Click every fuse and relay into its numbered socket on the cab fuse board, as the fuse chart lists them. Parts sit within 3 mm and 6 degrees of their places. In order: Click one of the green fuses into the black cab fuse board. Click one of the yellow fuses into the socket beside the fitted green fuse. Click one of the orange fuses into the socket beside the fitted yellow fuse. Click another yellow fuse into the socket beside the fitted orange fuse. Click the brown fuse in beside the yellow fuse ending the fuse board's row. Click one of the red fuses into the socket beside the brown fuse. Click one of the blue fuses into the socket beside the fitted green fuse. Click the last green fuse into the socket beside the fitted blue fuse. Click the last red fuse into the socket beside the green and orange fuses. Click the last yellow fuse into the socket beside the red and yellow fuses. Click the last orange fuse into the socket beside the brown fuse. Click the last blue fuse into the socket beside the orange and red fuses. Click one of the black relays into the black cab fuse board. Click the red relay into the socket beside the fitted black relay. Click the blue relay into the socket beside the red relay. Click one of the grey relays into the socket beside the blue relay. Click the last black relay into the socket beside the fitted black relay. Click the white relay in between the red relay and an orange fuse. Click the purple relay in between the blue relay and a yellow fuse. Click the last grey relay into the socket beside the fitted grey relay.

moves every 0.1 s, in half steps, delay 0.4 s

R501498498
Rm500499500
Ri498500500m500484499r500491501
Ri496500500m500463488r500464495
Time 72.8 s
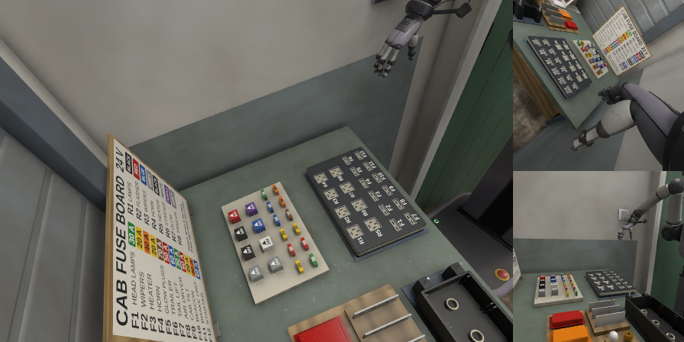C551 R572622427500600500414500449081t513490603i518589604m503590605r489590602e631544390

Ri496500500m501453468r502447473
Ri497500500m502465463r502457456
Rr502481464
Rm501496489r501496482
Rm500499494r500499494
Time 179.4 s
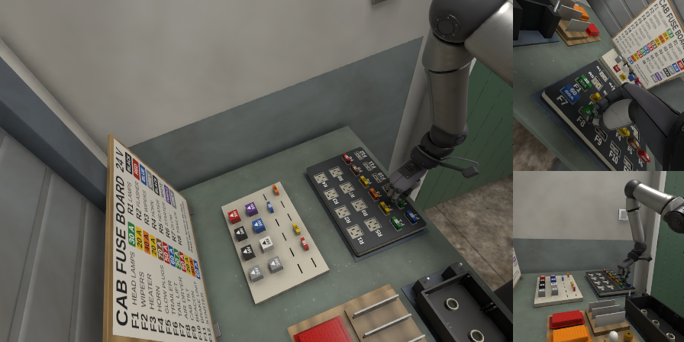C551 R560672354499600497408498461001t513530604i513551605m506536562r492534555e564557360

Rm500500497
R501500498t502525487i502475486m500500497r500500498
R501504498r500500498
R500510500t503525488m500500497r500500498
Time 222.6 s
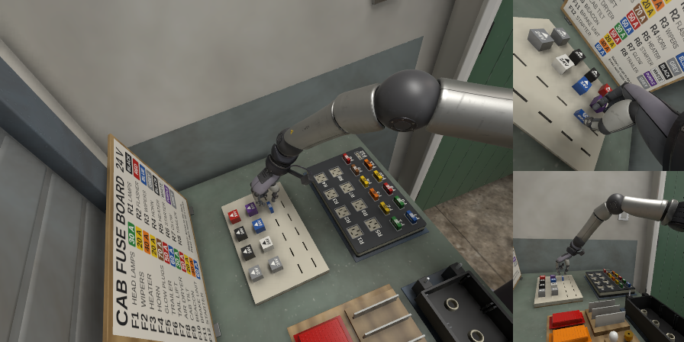C551 R475670361500600499406500465009t513524605i513555606m505536562r492534555e542578339

hold
R504496500
hold
hold
R503498499
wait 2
R501508498
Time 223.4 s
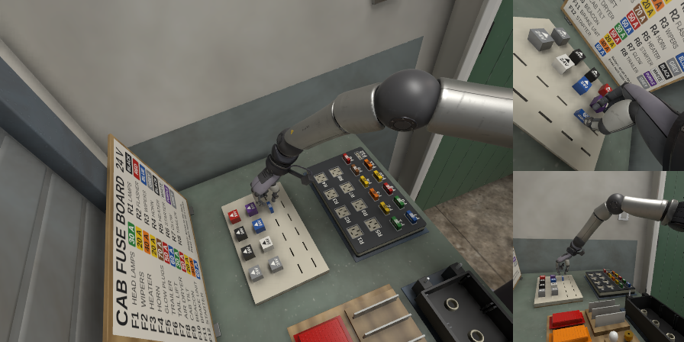C551 R475670361500600500406500465009t513524605i513555606m505536562r492534555e542578340

R501518498
R501528498
R503530499t500505500i501494500
R503524499t500506500i501493500
R501516498t500506500i501493500
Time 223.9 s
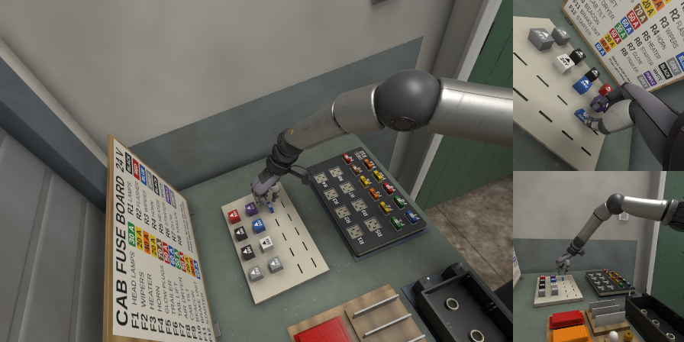C551 R475670361500600500406500465009t513524605i513555606m505536562r492534555e542578340

Rt500505500i501493500
R503504499i501494499
Rt500505498i501494497m500500499
Rt501508497i501492497m500500497r500500498
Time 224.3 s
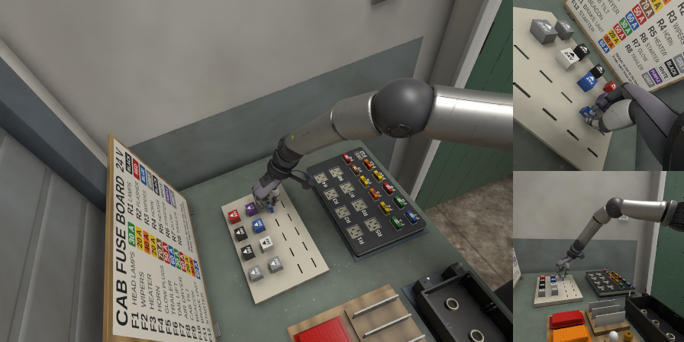C551 R475675361500600499406500465003t513528605i513549606m505536562r492534555e542582340

hold
Rm500500497r500500497
Ri501492497m500500497
Rr500500498
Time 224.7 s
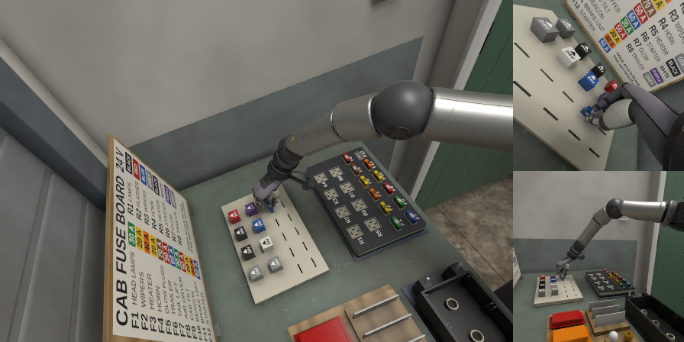C551 R475676361500600500406500465000t513529605i514547606m505536562r492534555e542583340

hold
Rm500500497r500500498
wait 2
R501492498m500501499r500501499
R501484498
R501472498
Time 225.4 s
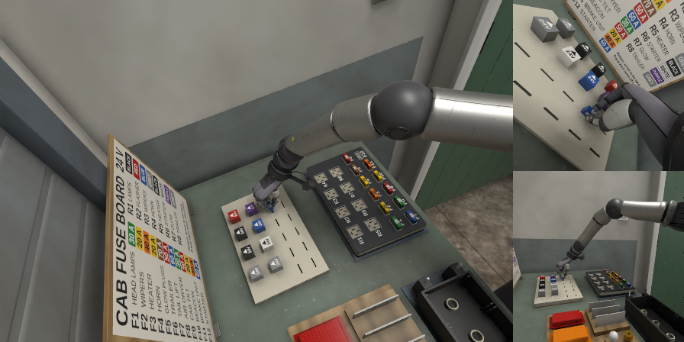C551 R475676361500600500406500465000t513530604i513547606m505536557r492534551e542583340

R503462499
R512448504r500501499
R524436510e517438507
R552440525e527428521
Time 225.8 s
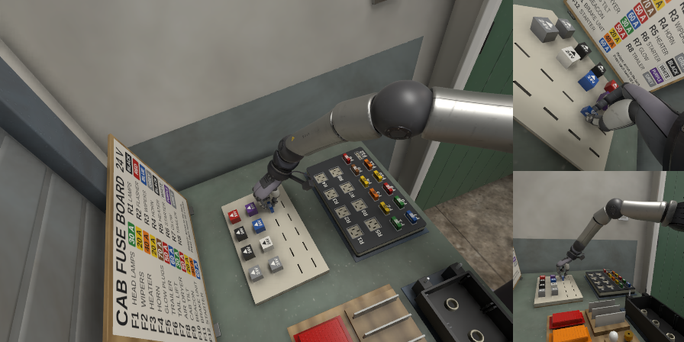C551 R475675361500600500406500465000t513530604i513547606m505537555r492534549e542583340

R579452540e539426537
R605470554
R622486560500502500500
R633494566
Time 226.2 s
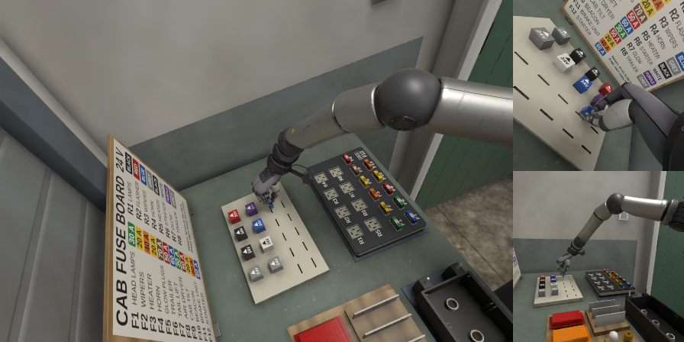C551 R476668362500600500406500465000t513530604i513547606m505538554r492535548e543577340

R636498568
R636500568e553470553
R636500568501502498500e551478550
R636500568e548484546
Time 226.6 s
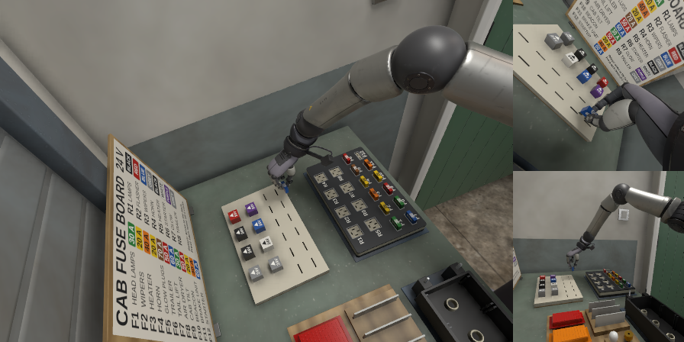C551 R490662370499600500406499465000t513530604i513547606m505538554r492535548e549565346

R636500568e544490541
R634500567498502499500
R628502566
R614510558
